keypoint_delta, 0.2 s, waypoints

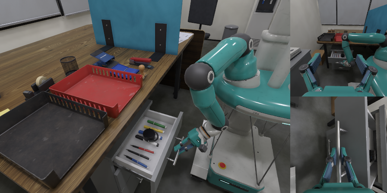R 136 670 441, -75 64 -14, -65 -70 31, 11. L 497 205 243, -92 7 37, 38 3 93, 96. Camera 1184, -2 61 79, 100 4 0

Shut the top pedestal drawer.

R469499515492493503506508497 L500500501
